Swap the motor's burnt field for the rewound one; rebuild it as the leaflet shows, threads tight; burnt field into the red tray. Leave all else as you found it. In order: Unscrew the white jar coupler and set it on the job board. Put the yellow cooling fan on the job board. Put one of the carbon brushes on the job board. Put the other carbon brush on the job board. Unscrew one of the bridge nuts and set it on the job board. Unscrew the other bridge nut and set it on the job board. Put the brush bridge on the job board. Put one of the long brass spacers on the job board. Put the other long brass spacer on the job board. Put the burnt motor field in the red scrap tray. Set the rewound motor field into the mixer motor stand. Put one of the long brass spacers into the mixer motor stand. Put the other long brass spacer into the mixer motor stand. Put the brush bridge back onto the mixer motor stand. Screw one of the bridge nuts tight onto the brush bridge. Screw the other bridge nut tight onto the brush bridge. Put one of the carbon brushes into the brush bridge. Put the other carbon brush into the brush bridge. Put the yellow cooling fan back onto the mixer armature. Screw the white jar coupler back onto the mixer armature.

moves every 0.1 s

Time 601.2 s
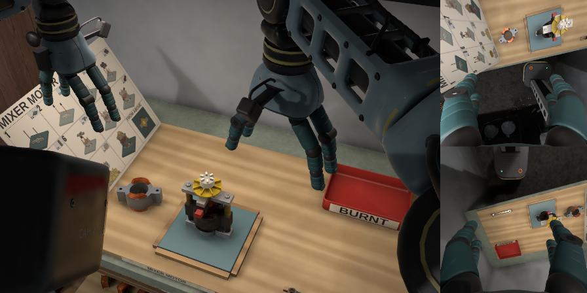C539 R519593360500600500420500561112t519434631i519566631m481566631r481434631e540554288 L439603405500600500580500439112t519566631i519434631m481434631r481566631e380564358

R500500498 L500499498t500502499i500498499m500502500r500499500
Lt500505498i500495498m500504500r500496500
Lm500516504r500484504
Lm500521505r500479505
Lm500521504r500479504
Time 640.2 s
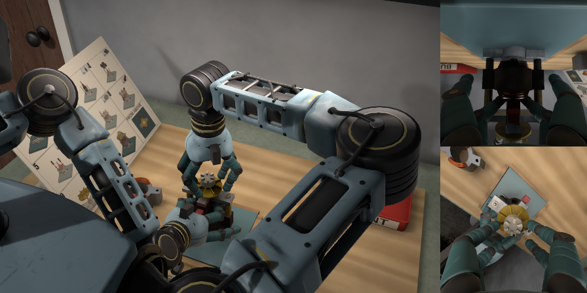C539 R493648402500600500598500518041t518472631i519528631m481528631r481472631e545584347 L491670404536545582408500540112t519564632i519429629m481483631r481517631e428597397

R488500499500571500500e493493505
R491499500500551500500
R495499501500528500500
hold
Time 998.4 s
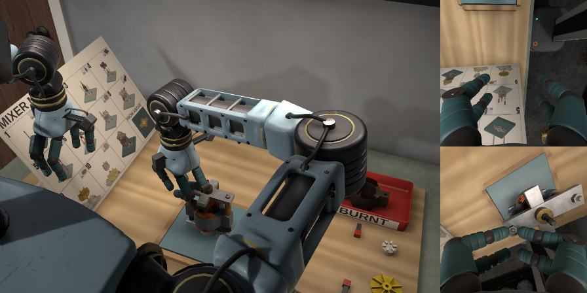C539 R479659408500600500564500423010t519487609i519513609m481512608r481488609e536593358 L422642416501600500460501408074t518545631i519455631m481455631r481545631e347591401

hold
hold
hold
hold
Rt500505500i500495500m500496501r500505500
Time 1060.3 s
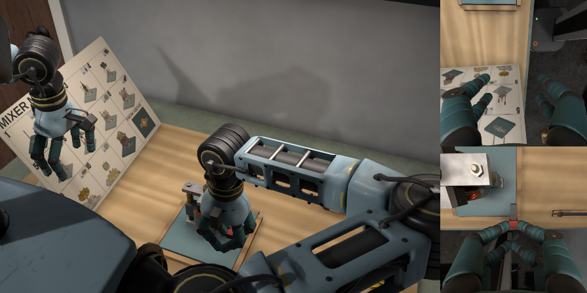C539 R499663379501600500592500460008t518488630i519512630m481502628r481492629e558596330 L422642416501600500460501408074t518545631i519455631m481455631r481545631e347591401

R446496510
R449498511
R460499509
R476500505e484497520
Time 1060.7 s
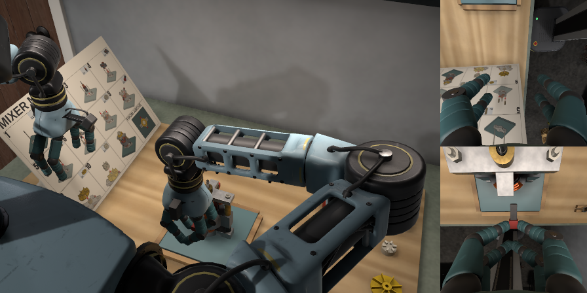C539 R483662383500600500592499460008t518488630i519512630m481502628r481492629e549596345 L422642416501600500460501408074t518545631i519455631m481455631r481545631e347591401

Re493497508
hold
hold
hold
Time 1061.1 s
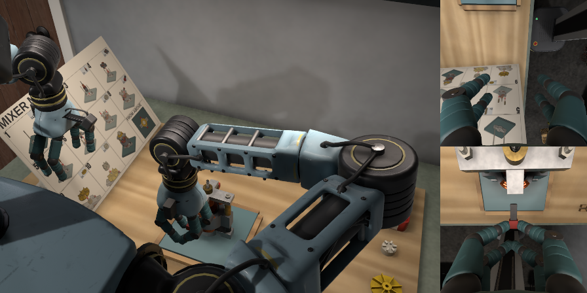C539 R482662384500600500592500460008t518488630i519512630m481502628r481492629e548595347 L422642415501600500460501408074t518545631i519455631m481455631r481545631e347591401

hold
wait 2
R501500498
hold
hold
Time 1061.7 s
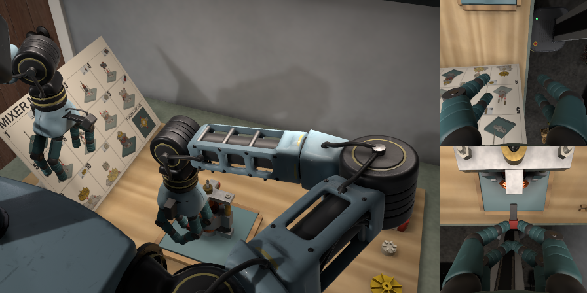C539 R482662384500600500592500460008t518488630i519512630m481502628r481492629e548595347 L422642416501600500460501408074t518545631i519455631m481455631r481545631e347591401

R501500499
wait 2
R502499503
R504498507500499500500
R505498508
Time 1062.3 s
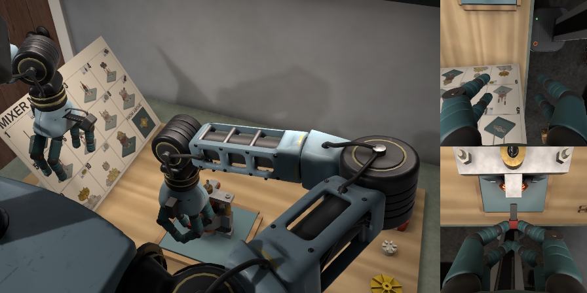C539 R483662385500600500592500461008t518488630i519512630m481502628r481492629e548595347 L422642416501600500460501408074t518545631i519455631m481455631r481545631e347591401

R504499507
R503499505
R502499504
hold
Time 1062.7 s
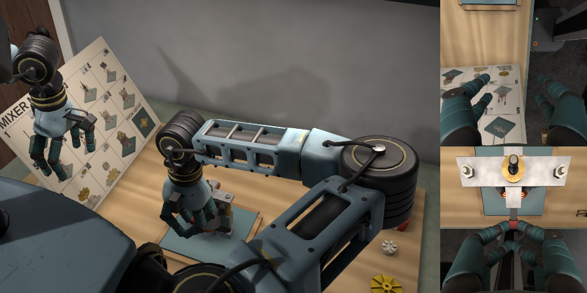C539 R484662387500600500592500461008t518488630i519512630m481502628r481492629e548595347 L422642416501600500460501408074t518545631i519455631m481455631r481545631e347591401

R501500501
Rt500518492i500471483
hold
hold
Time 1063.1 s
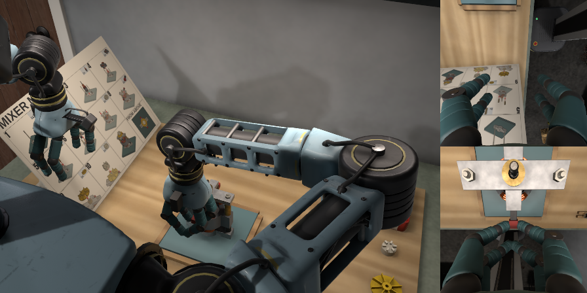C539 R484662388500600500592500461008t518488630i519512630m481502628r481492629e548595347 L422642416501600500460501408074t518545631i519455631m481455631r481545631e347591401

R502500503
R504500506
R505500509
R505500509
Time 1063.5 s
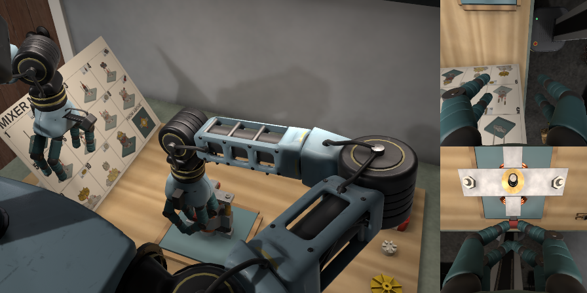C539 R485662390500600500592500461008t518488630i519512630m481502628r481492629e548595347 L422642416501600500460501408074t518545631i519455631m481455631r481545631e347591401

R504500509
R503499507
R502499504
hold
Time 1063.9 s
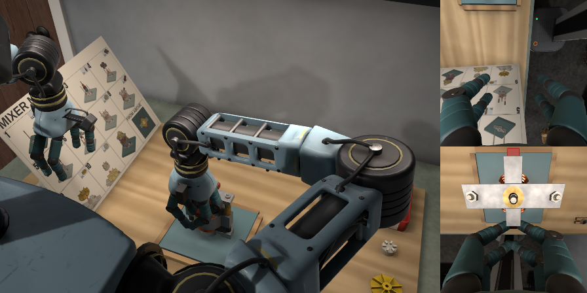C539 R486662392500600499592500461008t518488630i519512630m481502628r481492629e547595348 L422642416501600500460501408074t518545631i519455631m481455631r481545631e347591401

hold
hold
Rt500514494i500478488m500483489r500519490
Rt500505498i500492497m500494497r500507497
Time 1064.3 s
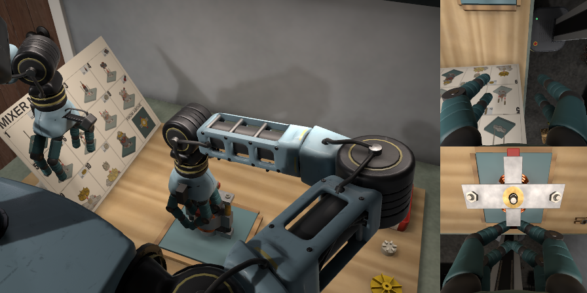C539 R486662392500600500592500461008t518488630i519512630m481502628r481492629e547595348 L422642415501600500460501408074t518545631i519455631m481455631r481545631e347591401

Rt500499500i500501500m500501500r500499500
R501497500t500497500i500503500m500503500r500497500
R501485500t500495500i500505500m500505500r500495500
R500471499t500482500i500517500m500523502r500483501
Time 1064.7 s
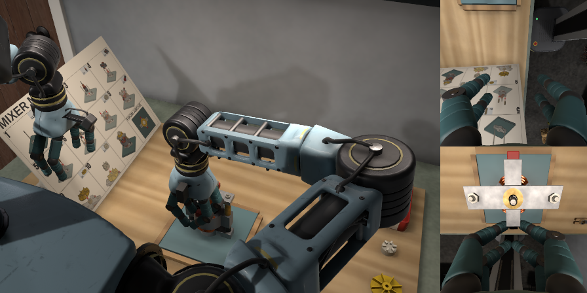C539 R486661393500600500592500461015t518485630i519515630m481505629r481488629e547595348 L422642416501600500460500408074t518545631i519455631m481455631r481545631e347591401

R500458498t501478500i500521500m500529502r500477501
R503452497t501484500i500517500m500526501r500480501
R519458494500498499500t500493500m500515500
R538470490500495500500m500507500
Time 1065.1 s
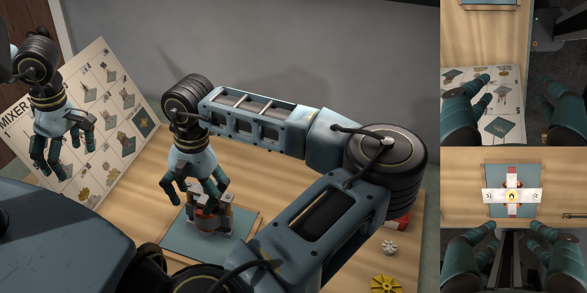C539 R488646392500600500592500462054t519465630i519534631m481533631r481467631e549589345 L422642416501600500460501408074t518545631i519455631m481455631r481545631e347591401

R558485486500492500500r500497500
R571496482500491500500m500502500e530504447
R578504480499490499500
R579510480499490499500
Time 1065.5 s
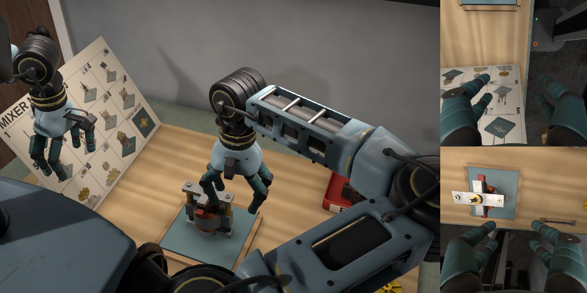C539 R509643387500600501596501471055t518464631i519536631m481535631r481465631e558590328 L422642416501600500460501408074t518545631i519455631m481455631r481545631e347591401

R577518480499490499500
R576525481500491499500
R575531481500491499500
R574535481500491499500
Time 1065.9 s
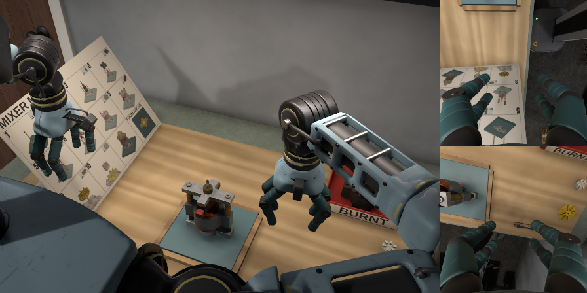C539 R535650381499600500598501481055t518464631i519536631m481536631r481464631e563596310 L422642416501600500460501408074t518545631i519455631m481455631r481545631e347591401

R573537481500491499500
R572538481500491499500
R572538481500491499500
R571537481500491499500
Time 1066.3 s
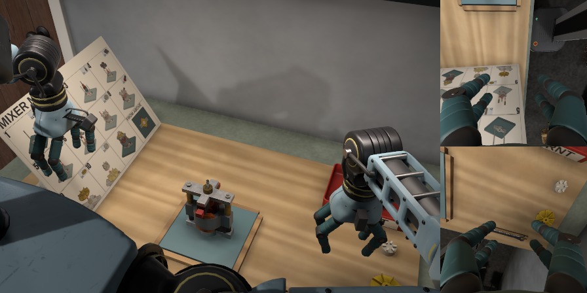C539 R559663375499600500600501492055t518464631i519536631m481536631r481464631e564600299 L422642415501600500460501408074t518545631i519455631m481455631r481545631e347591401

R566534482500491498500
R557529484500492498500
R538520489
R520510494
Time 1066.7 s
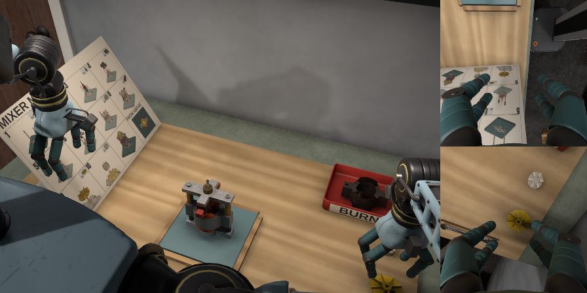C539 R577672371499600500600501500055t518464631i519536631m481536631r481464631e564602297 L423642415501600500460501408074t518545631i519455631m481455631r481545631e347591401

hold
hold
hold
hold
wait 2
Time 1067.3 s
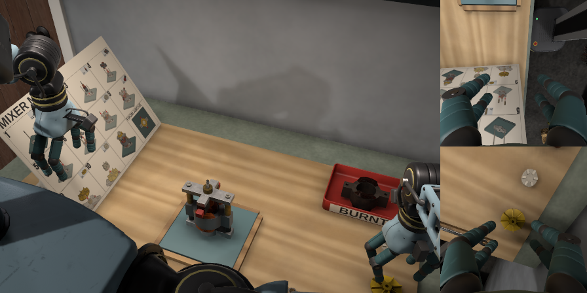C539 R581674370500600500600500501055t518464631i519536631m481536631r481464631e564602297 L422642415501600500460501408074t518545631i519455631m481455631r481545631e347591401

R498499500
R497499500
hold
hold
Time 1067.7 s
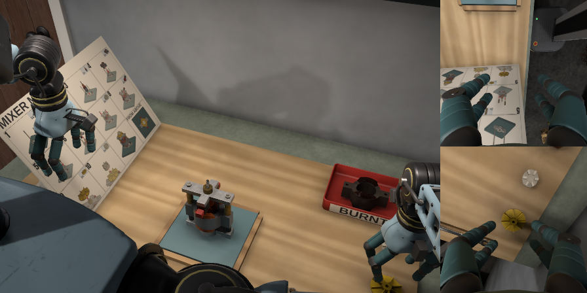C539 R580673370500600500600500501055t518464631i519536631m481536631r481464631e564602297 L422642415501600500460501408074t518545631i519455631m481455631r481545631e347591401

hold
R499511499
R499522499
R499530499500499500500e501502508
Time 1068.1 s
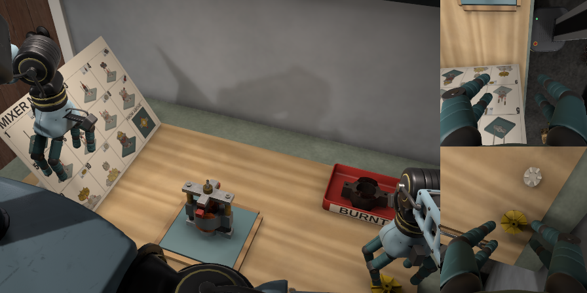C539 R580678370500600500600500501055t518464631i519536631m481536631r481464631e564602297 L422642415501600500460501408074t518545631i519455631m481455631r481545631e347591401

R499532499
R499527499
R499521498
R499512499
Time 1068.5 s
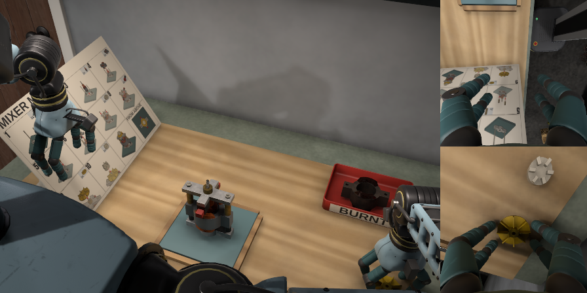C539 R580687370500600500600500502055t518464631i519536631m481536631r481464631e564603300 L422642416501600500460501408074t518545631i519455631m481455631r481545631e347591401

R499506499
hold
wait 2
Rt500505500i500495500m500495500r500505500
hold
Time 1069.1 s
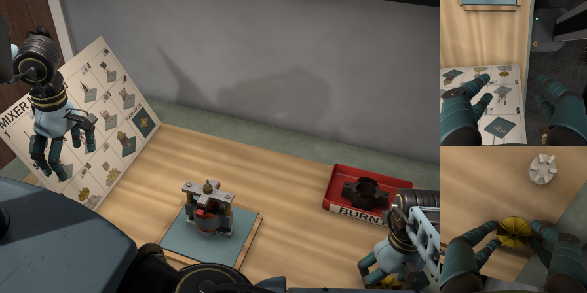C539 R580688370500600500600500502054t518465631i519535631m481536631r481465631e564604301 L422642415501600500460501408074t518545631i519455631m481455631r481545631e347591401

Rt500505500
Rt500505500i500495500m500495500r500505500
Ri500495500m500495500r500505500
Rt500504500m500495500
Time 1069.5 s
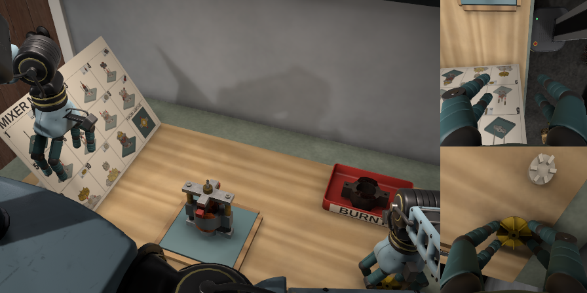C539 R580688370500600500600500502042t518472631i519530631m481530631r481471631e564604301 L422642415501600500460501408074t518545631i519455631m481455631r481545631e347591401

Rt500504500i500495500m500495500r500504500
Rt501500500i500499500m500499500r500501500
Rt500503499i500493499m500494499r500506499
Rt500506498i500488497m500489497r500511497
R499498499t500507498m500488497r500512497
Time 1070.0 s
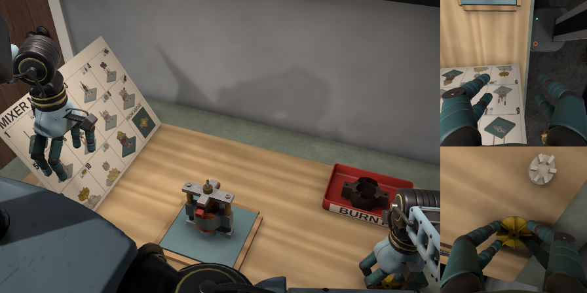C539 R580688370500600500600500502039t518473630i519528631m481528631r481473631e564604301 L422642415501600500460501408074t518545631i519455631m481455631r481545631e347591401

R499496499
R498486500t500506499m500489498
R495472501
R483461506
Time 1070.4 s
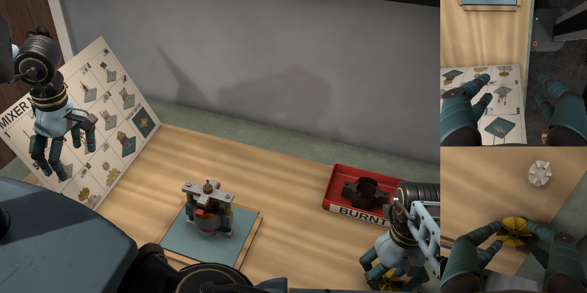C539 R579683370500600500600500502038t518474630i519528631m481528631r481473631e564603299 L423642415501600500460500408074t518545631i519455631m481455631r481545631e347591401

R465454514
R449453520
R439453525
R435454526e500489524 Le500500500
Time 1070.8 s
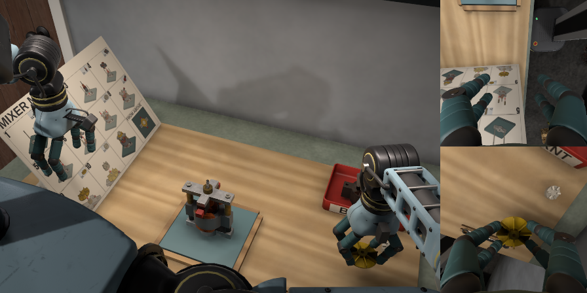C539 R563667377500600500600500502038t518474630i519528631m481528631r481473631e564601300 L422642415500600500460500408074t518545631i519455631m481455631r481545631e347591401

R434454526e499486531
R434454525
R434454525
R432456526
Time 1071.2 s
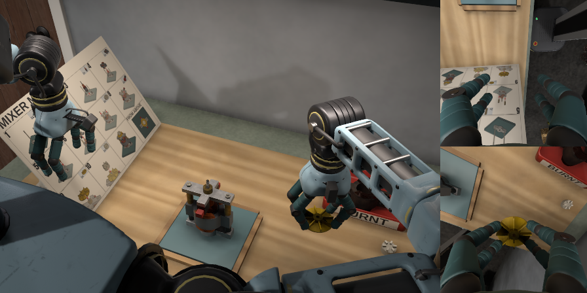C539 R541652386501600500600499502038t518474630i519528631m481528631r481473631e563596311 L422642415500600500460500408074t518545631i519455631m481455631r481545631e347591401

R430460527
R428469528
R425480529e476484558
R423489530e471486558
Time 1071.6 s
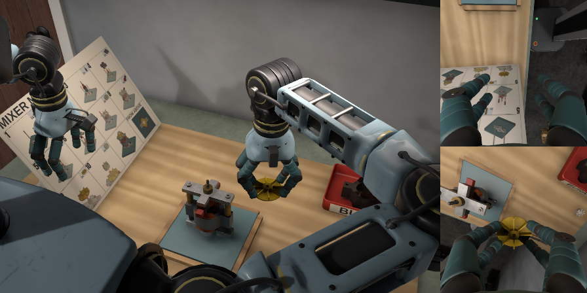C539 R517642396501600500600499502038t518474630i519528631m481528631r481473631e558591329 L422642416500600500460501408074t518545631i519455631m481455631r481545631e347591401

R422495530
R429502527
R443510521
R462512514
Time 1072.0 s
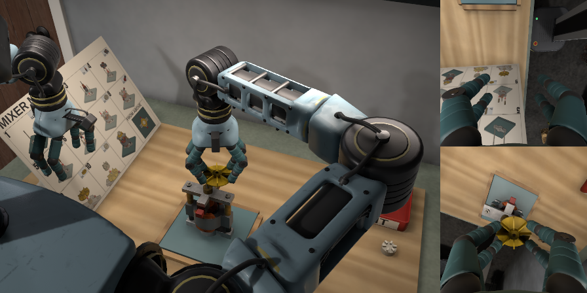C539 R495643405501600499600499502038t518474630i519528631m481528631r481473631e547588347 L422642416501600500460501408074t518545631i519455631m481455631r481545631e347591401

R480509507
hold
hold
hold
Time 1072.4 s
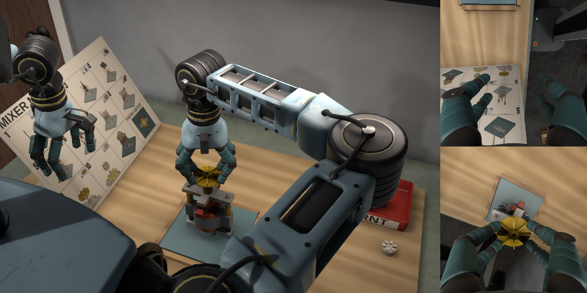C539 R492645407500600500600500502038t518474630i519528631m481528631r481473631e544589350 L422642416501600500460501408074t518545631i519455631m481455631r481545631e347591401

hold
hold
hold
R501500499
hold
R501500498
R501499498
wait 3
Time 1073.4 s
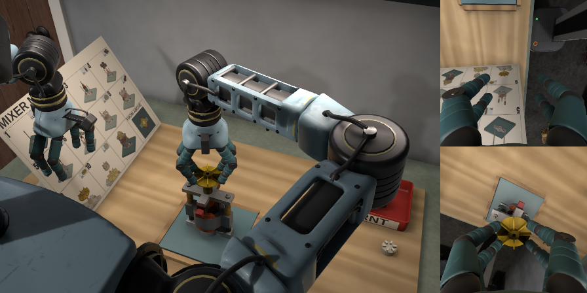C539 R492645407500600500600500502038t518474630i519528631m481528631r481473631e544589350 L422642416501600500460501408074t518545631i519455631m481455631r481545631e347591401

R500502499
R500504498
R500505498
R500505498
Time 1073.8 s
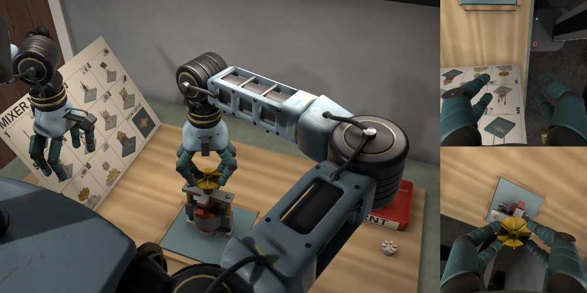C539 R492646407500600500600500502038t518474630i519528631m481528631r481473631e544590350 L422642416501600500460501408074t518545631i519455631m481455631r481545631e347591401

R500506498
R500506499
hold
R500502499
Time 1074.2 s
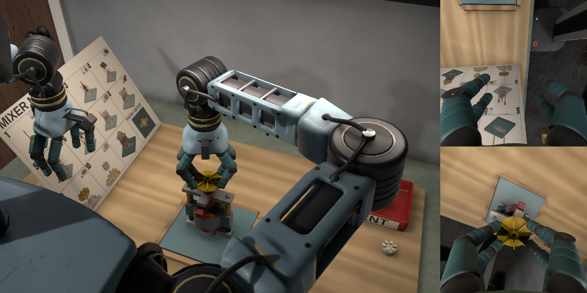C539 R492648407500600500600500502038t518473630i519528631m481528631r481473631e544590350 L422642416501600500460501408074t518545631i519455631m481455631r481545631e347591401

hold
R500500498
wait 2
R500503499
R500507499
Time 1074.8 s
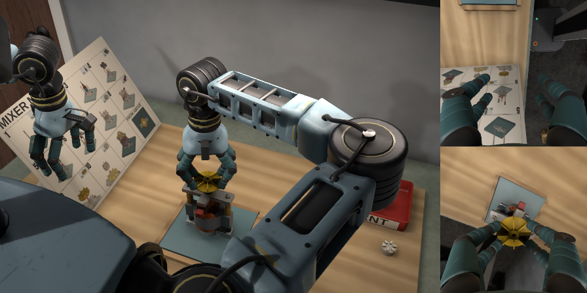C539 R492648407500600500600500502038t518473630i519528631m481528631r481473631e544591350 L422642416501600500460501408074t518545631i519455631m481455631r481545631e347591401

R500509499
R500509499
R500506499
hold
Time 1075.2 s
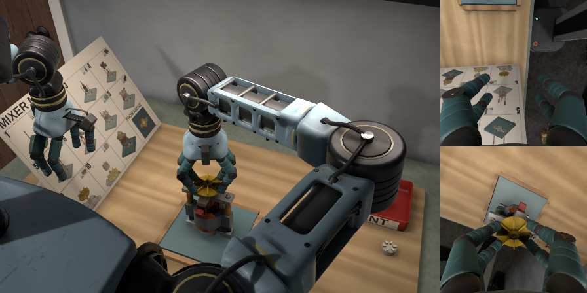C539 R492651407500600500600500502038t518473630i519528631m481528631r481473631e544592351 L422642416501600500460501408074t518545631i519455631m481455631r481545631e347591401

hold
hold
Lt500514501i500493501m500517500r500483500
Lr500482500
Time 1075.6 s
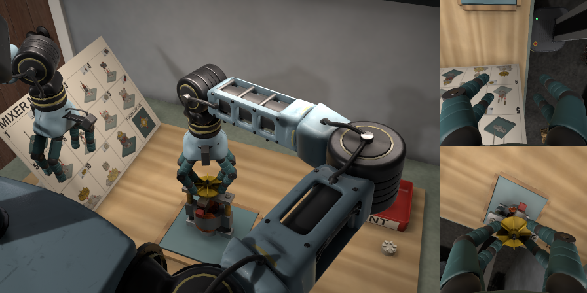C539 R492652407500600500600500502038t518474630i519528631m481528631r481473631e544592351 L422642416501600500460501408085t518553632i519452632m481462631r481538631e347591401

Lt500514500i500493501m500517500r500483500
Lt500514497i500493500m500511500r500489500
Lt500512497i500493500m500506500r500494500
Lt500508498i500493500
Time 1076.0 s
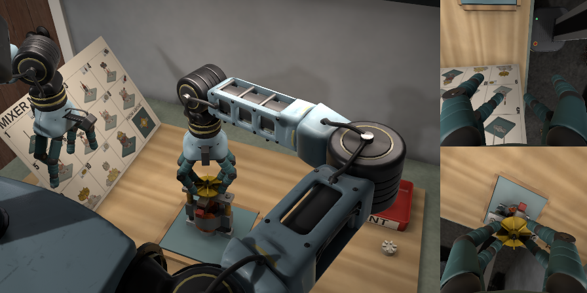C539 R492652407500600500600500502038t518474630i519528631m481528631r481473631e544592351 L422642416501600500460501408110t518569629i519443632m481475631r481525631e347591401

Li500493499
Li500492499
Li500492498
Li500493498
